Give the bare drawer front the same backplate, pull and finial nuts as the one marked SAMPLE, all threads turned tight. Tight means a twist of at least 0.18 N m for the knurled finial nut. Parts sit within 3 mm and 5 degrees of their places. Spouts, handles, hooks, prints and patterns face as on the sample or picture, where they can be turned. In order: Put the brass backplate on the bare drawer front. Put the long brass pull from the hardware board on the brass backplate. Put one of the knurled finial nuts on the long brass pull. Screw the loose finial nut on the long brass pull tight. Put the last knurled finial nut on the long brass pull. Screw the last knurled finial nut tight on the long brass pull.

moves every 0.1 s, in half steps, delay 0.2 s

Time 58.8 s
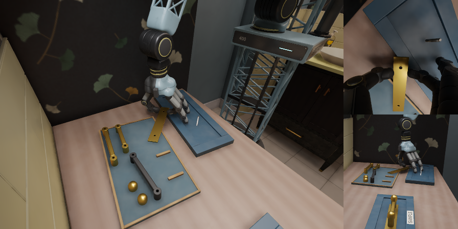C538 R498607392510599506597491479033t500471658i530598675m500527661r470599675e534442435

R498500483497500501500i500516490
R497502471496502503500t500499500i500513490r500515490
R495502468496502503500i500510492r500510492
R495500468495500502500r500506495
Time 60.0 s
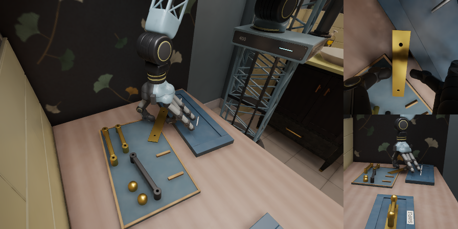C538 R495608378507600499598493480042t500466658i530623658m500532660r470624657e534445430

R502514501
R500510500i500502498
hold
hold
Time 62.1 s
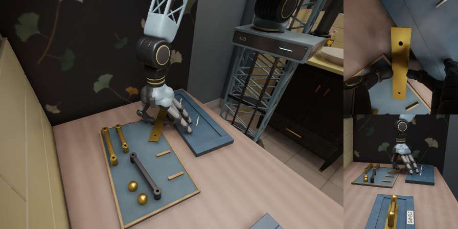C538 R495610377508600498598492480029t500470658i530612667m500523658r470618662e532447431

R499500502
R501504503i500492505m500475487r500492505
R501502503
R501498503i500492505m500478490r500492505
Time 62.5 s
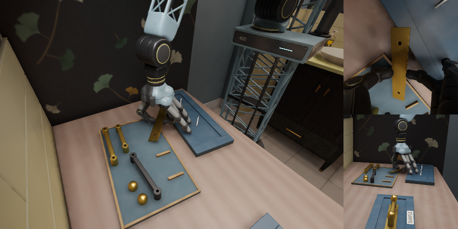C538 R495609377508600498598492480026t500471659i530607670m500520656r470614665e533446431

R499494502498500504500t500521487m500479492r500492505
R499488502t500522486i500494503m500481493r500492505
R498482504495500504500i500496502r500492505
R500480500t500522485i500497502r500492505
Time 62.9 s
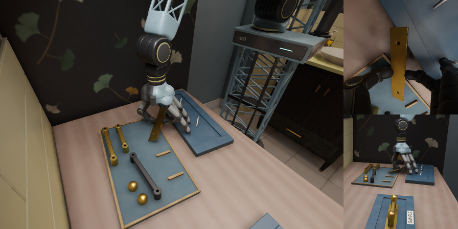C538 R495608378508600497598492480025t500470660i530602673m500518656r470608669e533445432

R500482500i500497501r500492504
R501490498499500502500i500498501m500481493r500493503
R500496500
Rt500522484i500498501r500496502
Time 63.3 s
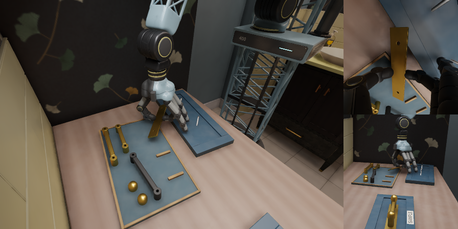C538 R495605378506600496598493480025t500471660i530598675m500519656r470598675e534443434

hold
R501496498500502500500t500519486m500483495
R504496488501506498500t500517488m500487498
R510494478501510498500t500515489i500499500m500490499
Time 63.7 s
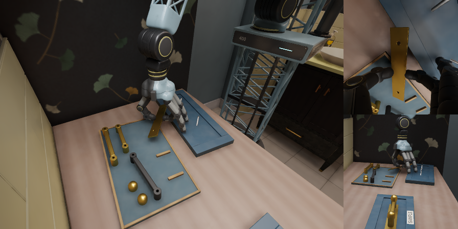C538 R495605378506600495598493480025t500471660i530596676m500519657r470594676e534442434

R512496468503512499500t500513490m500491498
R513494466503514499500t500512491i500499500
R515494467503516499500t500511492i500499500m500489495
R516496470502516501500t500510493
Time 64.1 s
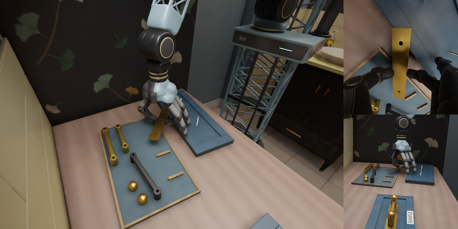C538 R498604372507600496596493472029t500472658i530595676m500524661r470594677e536443429

R518496471502514501500t500509494m500489495
R520496470502514501500
R522498471502514501500e525500466
R523500474502516501500e527500467
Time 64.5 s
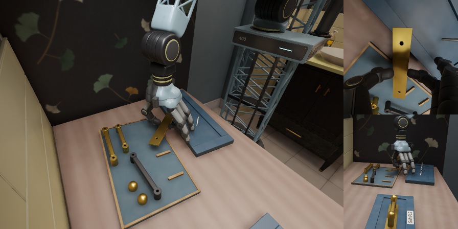C538 R501604366506600497592493462029t500472657i530594676m500525661r470594677e540443424

R526500473502516501500t500508495m500489496
R527498476500514500500
R528498477500514500500
R528500477500514500500
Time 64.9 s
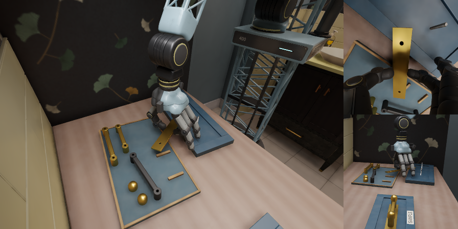C538 R506604361505600497587494452029t500472657i530594676m500525661r470594677e545443418

R526500477501514503500
R522500480501512503500
hold
hold
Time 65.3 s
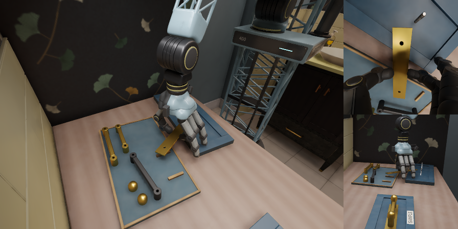C538 R511604356504600497582495444029t500472657i530594676m500525661r470594677e550442413

R499498502m500489495
hold
hold
hold
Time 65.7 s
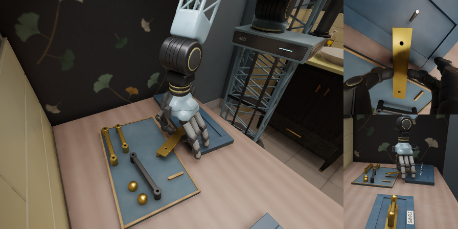C538 R512604355504600497582495443029t500472657i530594676m500525661r470594677e550442413

R500482500
R500460500
R501430503500506500500
R502418510500518500500
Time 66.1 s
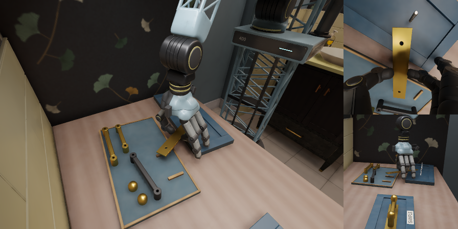C538 R512601355504600497582495443029t500472657i530594676m500525661r470594677e551440414

R501430523498544504500
R504456536497570505500
R506474544495584504500e556460498
R505480546496586503500
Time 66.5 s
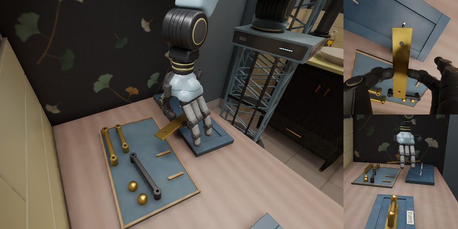C538 R512588359501600495563496422029t500472657i530594676m500525661r470594677e559429418

R504486548497586501500
R504492548499588497500
R504494548502588496500
R504496548502586496500
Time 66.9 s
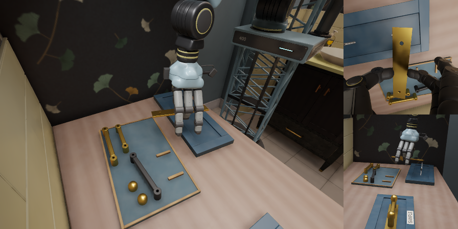C538 R513585369496600493506494400029t500472657i530594676m500525661r470594677e568424418

R504500548505586496500
R503502549506586494500
R502506547511582492500e531514462
R503508545514578491500e529522454
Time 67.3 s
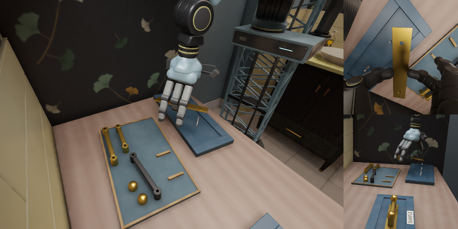C538 R514585379497600497447496415029t500472657i530594676m500525661r470594677e575423414

R505514541515570492500
R507518538514560494500
R510524528512536495500t500507496
R512526516505514498500
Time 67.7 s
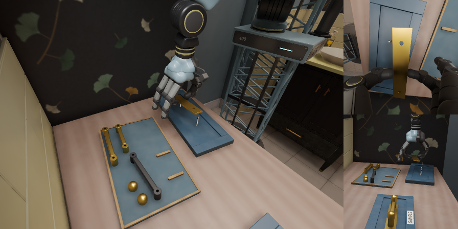C538 R515588387504600507413506451029t500472657i530594676m500525661r470594677e579427406

R511518506
R505506503
hold
hold
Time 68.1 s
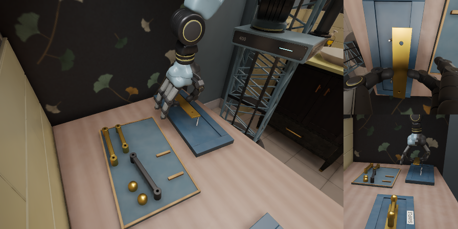C538 R517592389505600509410508457029t500472657i530594676m500524661r470594677e579430403

R509504505
R519508510
R529512513
R529512513502500501500
R525514513
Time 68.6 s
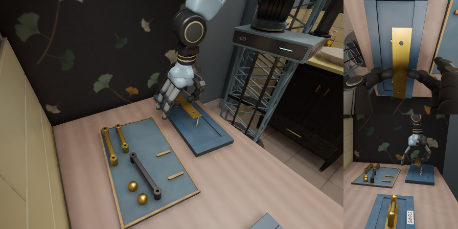C538 R518593390505599509410508457029t500472657i530594676m500524661r470594677e579430404

R518514509
R509514505
R504510502
R500508500
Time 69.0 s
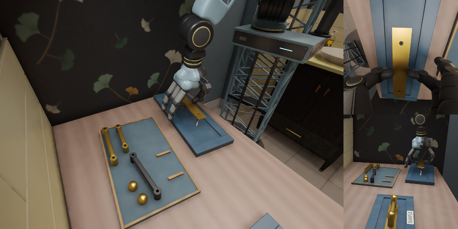C538 R524597393505599510410508457029t500472657i530594676m500524661r470594677e579430403

R500508500
Rm500488494
hold
hold
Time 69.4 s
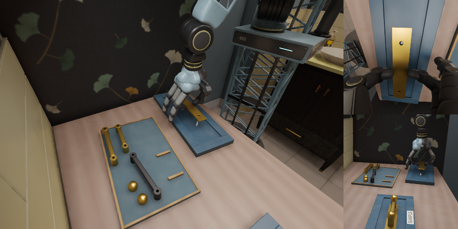C538 R524599393504599510410508457029t500472657i530594676m500524661r470594677e578431402

R502506501
R500514500
R500518500498500504500
R500514500496500507500t500508496m500490496
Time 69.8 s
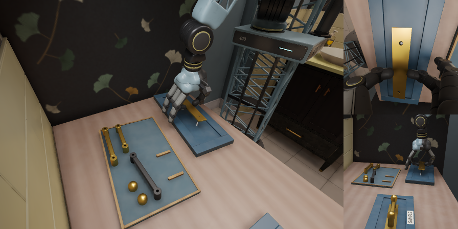C538 R524600393505599509410508457029t500472657i530594676m500524660r470594677e578432402

R501512503495500509500
R501510503495500509500
R502512501496500507500
R502512501496500507500
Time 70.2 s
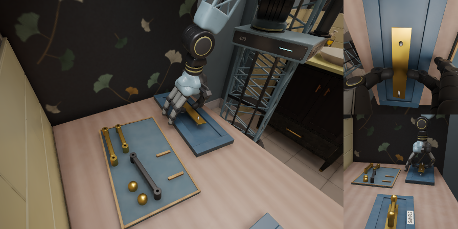C538 R524603393500600507410503457029t500472658i530594676m500524660r470594677e577433402

R500514500498500508500
R500514500498500508500
R503512499498500504500
R502510501
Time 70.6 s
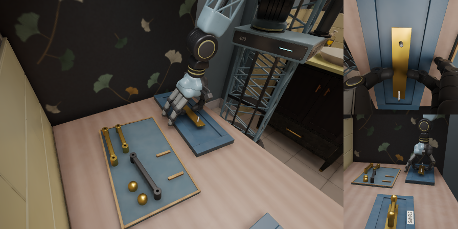C538 R524607393495600505410498457029t500471658i530594676m500523660r470594677e576433401

R499506502
hold
hold
hold
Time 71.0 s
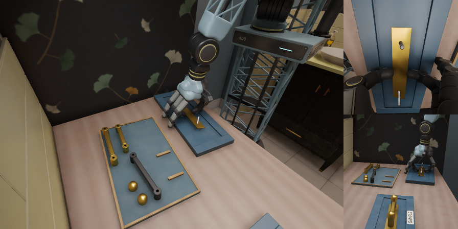C538 R524609393494600505410497457029t500472658i530594676m500524660r470594677e575434401

Rt500506497m500492497
Rt500502499m500497499
Rt500499500m500500501
Rm500501500
Rt500499500
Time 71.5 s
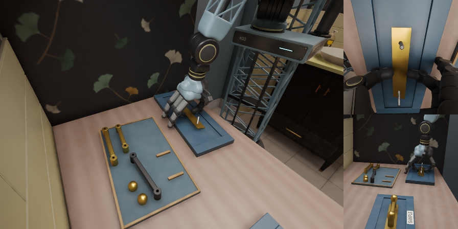C538 R524608393494600505410497457030t500471658i530594676m500524660r470594677e575434401

R500498500500498500500t500498500m500502499
Rt500497500i500507497m500504500r500507497
Rt500494500i500516491m500507500r500517491
Rt500493500i500517491m500508500r500520488
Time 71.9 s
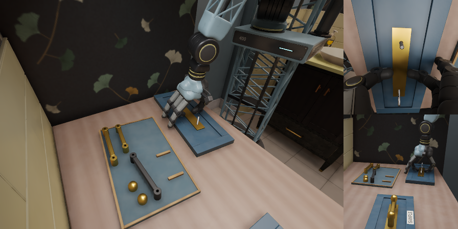C538 R524608393494600505410497457032t500470658i530594676m500525660r470594676e575434401

R500496500t500495500i500516490r500519487
R500486500i500514490r500514489
R500470500500502500500i500511491r500509493
R500450500i500508494m500501500r500505496
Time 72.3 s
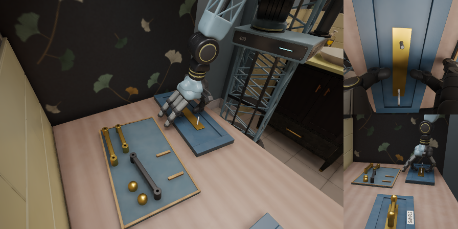C538 R524608393494600505410497456046t500464657i530614665m500533660r470617663e575433402

R500436500r500503498e546462515
R502442501i500502498
R500458500
R500480500
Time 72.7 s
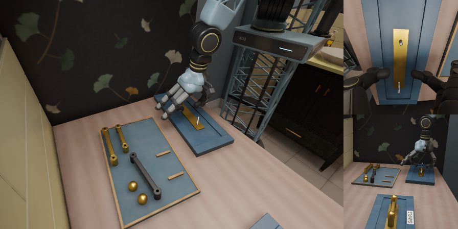C538 R524597393494600504410496457048t500463658i530624657m500534660r470625657e583426405

hold
R500500500
hold
hold
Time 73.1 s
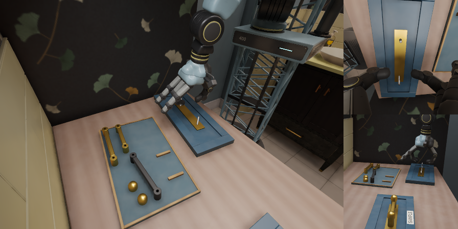C538 R524594393494600505410497457048t500463658i530624657m500534660r470625657e584425406

Rt500498503i500499501m500502502r500499501
Rt500491512i500491508m500514512r500491508
Rt500468520i500479516m500534519r500482514
Rt500453515i500471518m500542515r500472517
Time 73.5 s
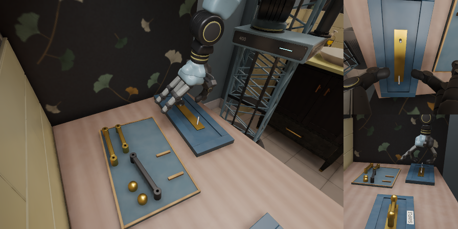C538 R524594393494600505410497457056t500460662i530622659m500539665r470622659e584425406

Rt500460507i500476513m500534506r500479512
Rt500474499i500485507r500484507
Rt500488497m500511498
hold
